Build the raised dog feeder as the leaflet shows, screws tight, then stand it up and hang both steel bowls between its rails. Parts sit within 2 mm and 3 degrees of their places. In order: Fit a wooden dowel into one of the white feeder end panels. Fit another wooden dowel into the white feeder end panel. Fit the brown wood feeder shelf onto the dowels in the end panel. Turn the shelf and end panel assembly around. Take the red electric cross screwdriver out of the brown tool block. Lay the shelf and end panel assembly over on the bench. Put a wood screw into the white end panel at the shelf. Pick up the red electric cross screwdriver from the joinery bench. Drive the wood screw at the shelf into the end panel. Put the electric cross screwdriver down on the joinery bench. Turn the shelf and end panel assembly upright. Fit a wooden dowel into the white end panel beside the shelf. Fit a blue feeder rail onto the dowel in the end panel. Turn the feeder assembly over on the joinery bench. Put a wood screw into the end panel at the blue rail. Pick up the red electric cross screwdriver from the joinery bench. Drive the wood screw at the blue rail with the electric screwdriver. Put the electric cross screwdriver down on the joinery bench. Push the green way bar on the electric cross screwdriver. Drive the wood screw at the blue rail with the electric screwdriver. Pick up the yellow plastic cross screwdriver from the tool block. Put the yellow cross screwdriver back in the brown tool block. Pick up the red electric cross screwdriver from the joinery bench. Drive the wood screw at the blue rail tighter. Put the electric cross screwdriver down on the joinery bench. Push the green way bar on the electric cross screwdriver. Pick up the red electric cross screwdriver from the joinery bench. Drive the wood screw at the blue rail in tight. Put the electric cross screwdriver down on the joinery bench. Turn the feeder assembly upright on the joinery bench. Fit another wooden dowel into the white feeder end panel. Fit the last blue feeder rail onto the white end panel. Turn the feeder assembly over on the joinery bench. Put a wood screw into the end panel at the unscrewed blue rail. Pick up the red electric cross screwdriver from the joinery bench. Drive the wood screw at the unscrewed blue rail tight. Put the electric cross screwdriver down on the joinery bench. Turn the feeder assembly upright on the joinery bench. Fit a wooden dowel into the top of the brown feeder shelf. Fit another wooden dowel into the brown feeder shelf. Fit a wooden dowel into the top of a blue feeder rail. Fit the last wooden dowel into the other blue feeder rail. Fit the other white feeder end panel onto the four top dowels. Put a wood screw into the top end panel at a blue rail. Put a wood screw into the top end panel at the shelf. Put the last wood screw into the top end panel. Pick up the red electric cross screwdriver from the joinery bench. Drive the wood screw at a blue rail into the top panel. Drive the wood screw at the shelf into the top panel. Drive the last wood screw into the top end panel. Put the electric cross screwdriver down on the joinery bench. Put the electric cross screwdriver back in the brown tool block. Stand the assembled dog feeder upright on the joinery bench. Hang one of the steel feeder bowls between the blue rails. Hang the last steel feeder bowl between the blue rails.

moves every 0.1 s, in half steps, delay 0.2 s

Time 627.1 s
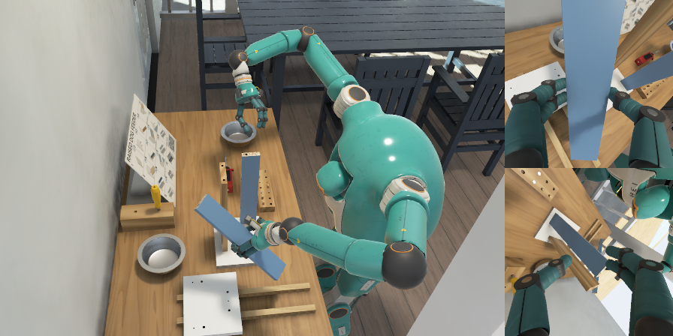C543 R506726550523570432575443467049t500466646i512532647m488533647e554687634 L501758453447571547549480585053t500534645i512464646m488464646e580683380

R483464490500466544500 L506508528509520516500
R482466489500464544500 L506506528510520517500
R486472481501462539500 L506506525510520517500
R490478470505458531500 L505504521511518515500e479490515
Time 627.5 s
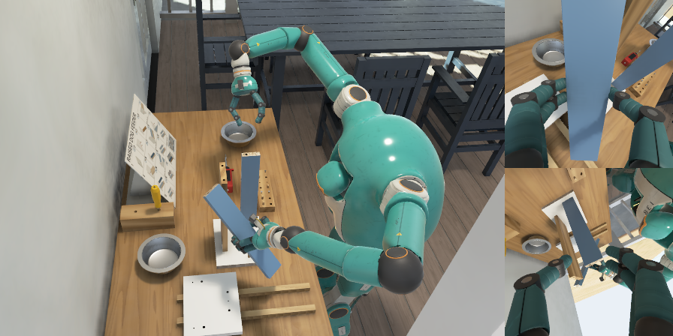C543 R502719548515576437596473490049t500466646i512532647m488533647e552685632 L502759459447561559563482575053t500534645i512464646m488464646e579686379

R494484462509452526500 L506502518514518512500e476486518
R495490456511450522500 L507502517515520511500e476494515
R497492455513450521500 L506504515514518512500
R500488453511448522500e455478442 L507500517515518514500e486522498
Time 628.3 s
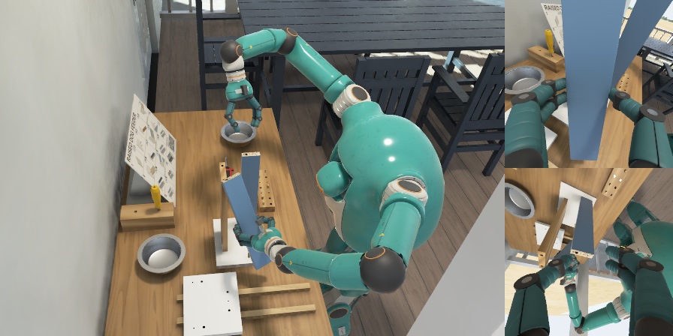C543 R500713532522590462581505558049t500466646i512532647m488533647e534679613 L505760468457536583585485551053t500534645i512464646m488464646e572689381

R501496454513448521500 L506504515515518511500
R501490454513450521500 L505500516515518514500
R500490456513450521500 L505500516515518514500
R501490454513448521500 L506502515514518512500
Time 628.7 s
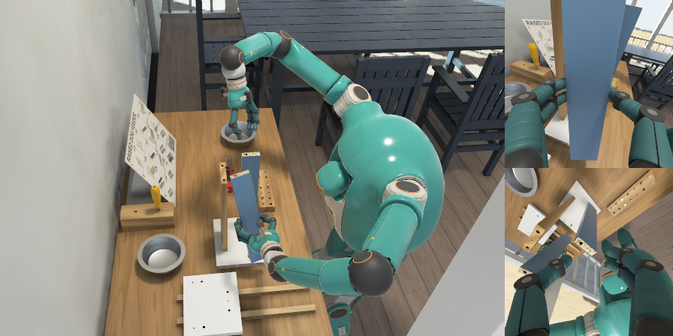C543 R500711522519596478552509585049t500466646i512532647m488533647e527675599 L506760471467523592592488536053t500534645i512464646m488464646e567694382

R501490454511448522500 L506502518514518512500
R502492456511452522500 L506502518514518512500
R501494464510460517500 L505502516513516511500
R501494472508466514500 L503500515513514511500
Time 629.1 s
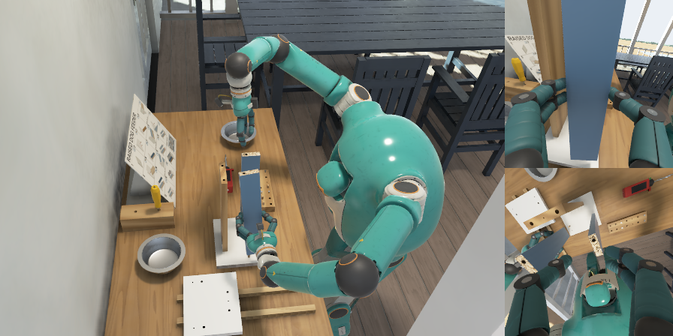C543 R500709513509599493514506599049t500466646i512532647m488533647e524672585 L508760475479511597597494522053t500534645i512464646m488464646e561700385

R501496482504476509500 L503500510510512507500
R502498489504486505500 L503500508506508505500
R501498494502494503500 L502498506504504502500
R500500497 L500500503501502502500t500461485i500534489
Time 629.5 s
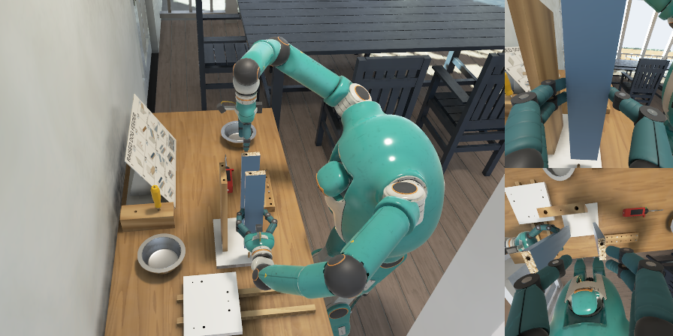C543 R500708508501600499492501600049t500466646i512532647m488533647e523670577 L509760478488501599599499512053t500534645i512464646m488464646e556705388

L500500500
hold
R500500500
hold
hold
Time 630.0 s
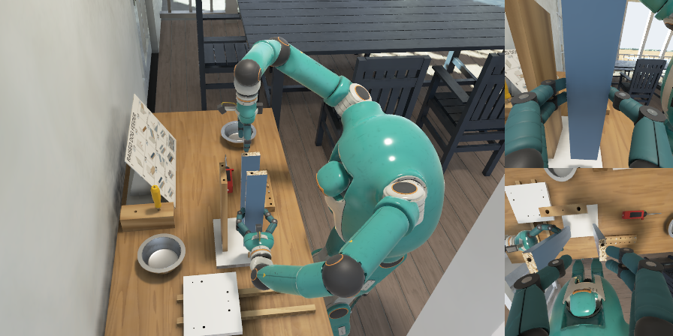C543 R500708507500600500490500600049t500466646i512532647m488533647e523670576 L509760478489500599599500511053t500534645i512464646m488464646e556706388

hold
hold
L498498501
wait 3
R503500483 L500504497
R507500462 L502510493
R514502431500498500500 L506516488502498499500
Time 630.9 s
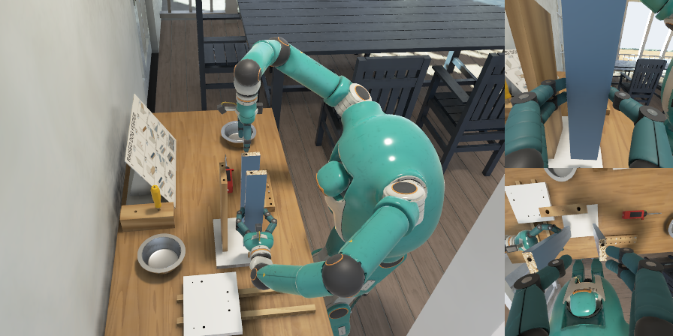C543 R501708506500600500490500600049t500466646i512532647m488533647e523670574 L509760478489500599599500511053t500534645i512464646m488464646e555706388

R519502407 L507520485502496499500
R520504396 L503514488500496500500
R518508400498498501500 L501508492
R514514425
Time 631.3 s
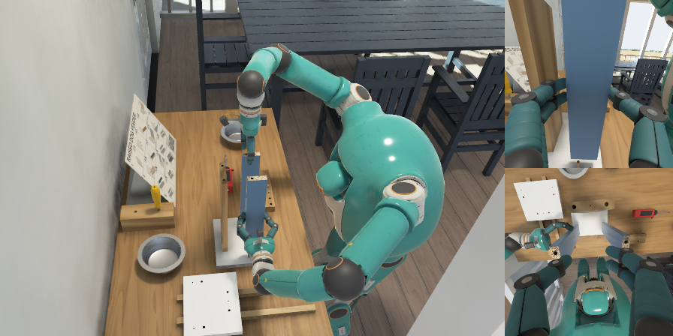C543 R504708491501600500489500599049t500466646i512532647m488533647e523669563 L510764476488500599599499512053t500534645i512464646m488464646e556708387

R510516453e508502457 L502502499499500498500
R505514476500500500500e506498478 L501500502
R501508492e501502494
Re498502501
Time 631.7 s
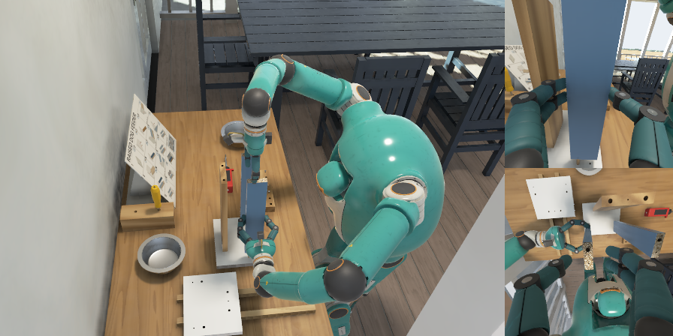C543 R507711476500600500488500599050t500466646i512532647m488533647e525670547 L510765475487501599599499513053t500534645i512464646m488464646e557709387

hold
hold
hold
hold
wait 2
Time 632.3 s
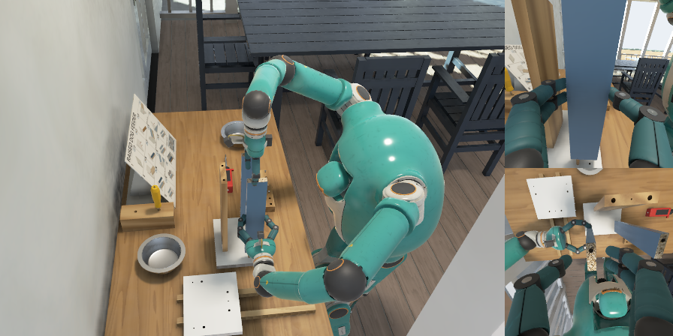C543 R506712476500600500488500599050t500466646i512532647m488533647e525670547 L510765475487501599599499513053t500534645i512464646m488464646e557708387

R501506502 L500500500
R502516503500498500500 L502504499
R502530503 L502510499
R501544502500498500500 L500512500
R501554502500498500500 L500514500
R500560500 L500516500
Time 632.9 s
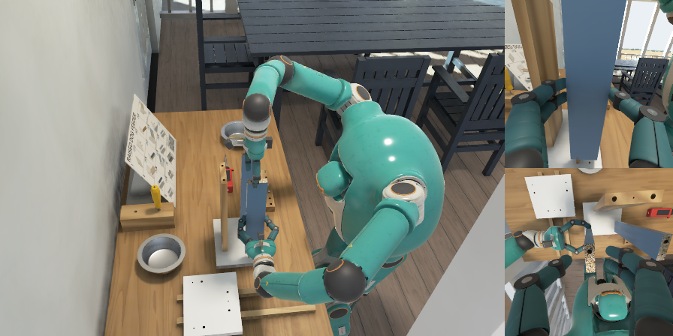C543 R507716476500600500487500599050t500466646i512532647m488533647e524672548 L510766475487501599599499513053t500534645i512464646m488464646e557709387

R500562500 L500516500
R500562500 L500520500
R500562500 L500522500e492512506
R500560500 L500524497e492512506
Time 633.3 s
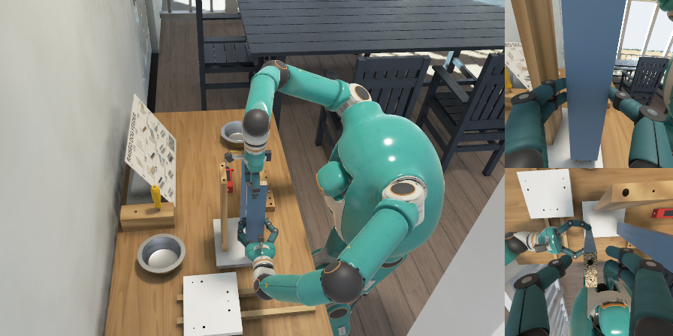C543 R507728476500600500487500599050t500466646i512532647m488533647e521677550 L510769475487500599599499513053t500534645i512464646m488464646e556712387

R500552500 L500526497e494514505
R500542500 L499528498e494516505
R499530498 L499528498e495516506
R497522500 L499528498t500460483i500533490m500533490e496514505
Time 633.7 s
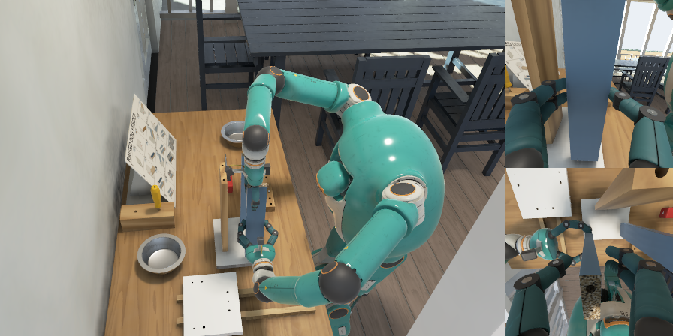C543 R507741476500600500487500599050t500466646i512532647m488533647e518683551 L510771475487499599599500513053t500534645i512464646m488464646e555713388

R497518500 L500526500e495512504
R498522501 L500528500e495512504
R497520500 L499526498e497510502
R497516500 L499526498e497510502
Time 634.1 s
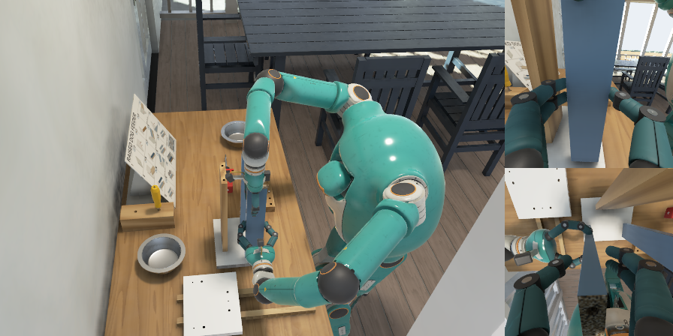C543 R507746476500600500487500599050t500466646i512532647m488533647e517686551 L510773475487499599599500513053t500534645i512464646m488464646e554715389

R498520501 L500528500e495512504
R496518501 L499530498e495512504
R496516501 L499530498e495510504
R497522502 Le495510504
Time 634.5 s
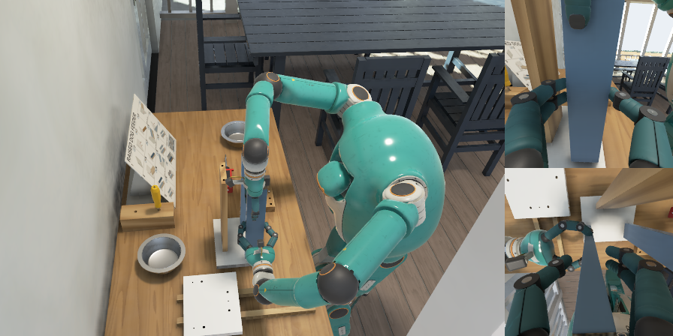C543 R508751476500600500487500599050t500466646i512532647m488533647e516688551 L510773475487498599599500513053t500534645i512464646m488464646e554716389

R497522502
R497526502 L499526498
hold
R497528502
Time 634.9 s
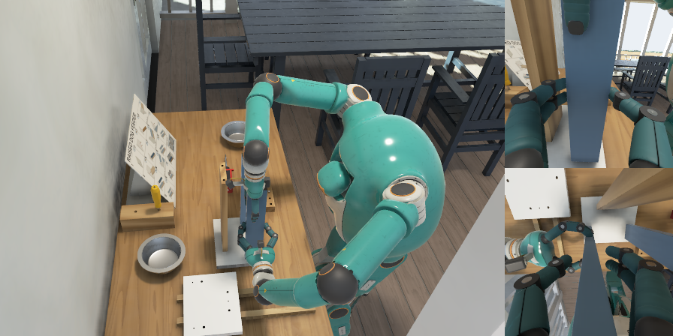C543 R507752476500600499487501599050t500466646i512532647m488533647e516689551 L510774475487498599599500513053t500534645i512464646m488464646e554716389

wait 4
R495530504
R495532504
R495534504
hold
R496530505 L499524498
R496516505 L499522498
R497498502 L499518498
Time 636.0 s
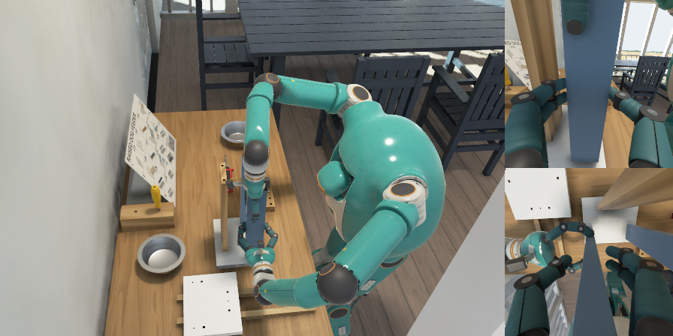C543 R507752476499600499487501599050t500466646i512532647m488533647e516689551 L510774475487498599599500513053t500534645i512464646m488464646e554717389

R497470502 L499512498
R497436502 L500506500
R497408500 L500504500
R500402500 L500502500
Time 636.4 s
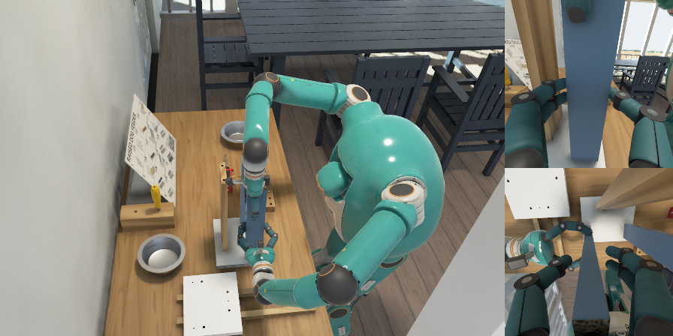C543 R507748476500600500487500599050t500466646i512532647m488533647e516688551 L510774475487499599599500513053t500534645i512464646m488464646e554716389

R500406500
R497414500
R499434498
R500458500
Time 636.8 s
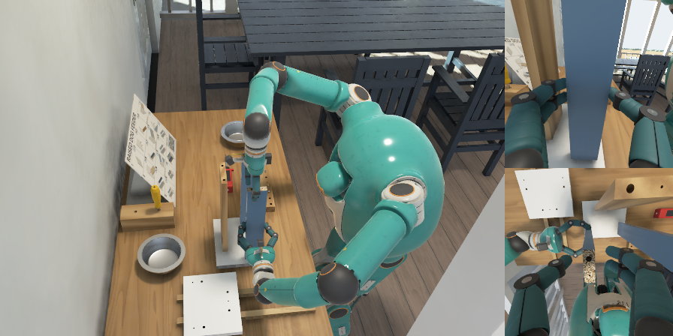C543 R507727476500600500487500599050t500466646i512532647m488533647e520678550 L510774475487501599599499513053t500534645i512464646m488464646e554715389

R500482500
hold
hold
hold
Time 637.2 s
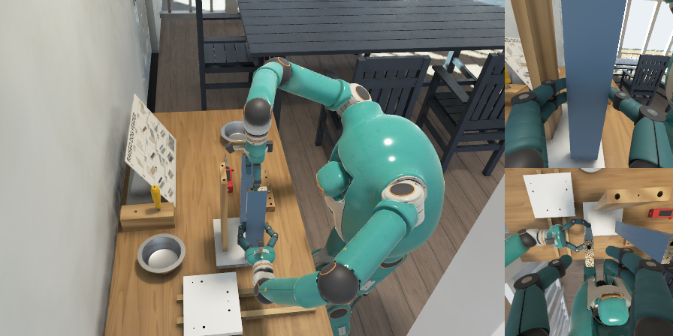C543 R507718476500600500487500599050t500466646i512532647m488533647e523673549 L510774475487501599599499513053t500534645i512464646m488464646e554715389

hold
R498506501
R496510501
R496508501500500500500
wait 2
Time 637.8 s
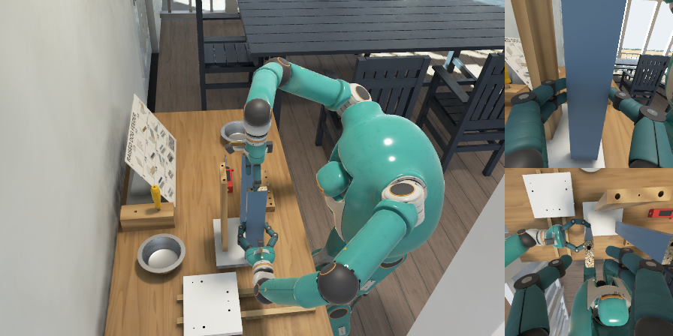C543 R507719476500600500487500599050t500466646i512532647m488533647e523674549 L510774475487501599599499513053t500534645i512464646m488464646e554715389

R509494508499506496500t500495500i500505500m500505500
R522482516499516488500t500487500i500514500m500513500e503488518
R537466527497528480500t500486500i500515500m500514500e504482532
R551452539497538472500
